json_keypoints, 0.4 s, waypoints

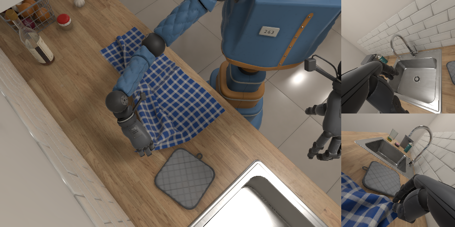R 551 -483 90, 10 9 -99, 80 59 13, 0, tips 19 44 121, 25 59 125, 6 59 125, -13 52 121. L 566 -28 385, 0 0 -100, -100 0 0, 96, tips 17 13 122, 29 -106 123, 6 -107 125, -18 -107 121. Camera 784 -379 990, -38 -2 -92, -6 100 0
{"right": {"points": [538.3, -492.8, 208.7, 542.7, -488.5, 88.4, 558.7, -476.7, 91.1], "thumb": [18.8, 43.8, 120.7], "index": [24.6, 58.9, 125.1], "middle": [5.6, 59.1, 124.5], "ring": [-13.0, 51.5, 121.0]}, "left": {"points": [565.5, -28.1, 505.4, 507.9, -28.0, 385.2, 623.9, -27.7, 385.6], "thumb": [16.9, 12.6, 122.0], "index": [29.1, -106.0, 123.5], "middle": [5.6, -106.9, 124.6], "ring": [-18.0, -107.0, 121.0]}}

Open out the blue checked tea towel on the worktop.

{"right": {"points": [557.5, -508.1, 160.5, 563.9, -502.6, 40.4, 579.4, -489.7, 43.5], "thumb": [22.5, 73.7, 103.1], "index": [22.6, 35.1, 113.4], "middle": [5.6, 46.6, 118.5], "ring": [-13.1, 52.3, 120.9]}, "left": {"points": [566.3, -28.1, 505.6, 508.2, -28.1, 385.6, 624.2, -27.9, 385.5]}}
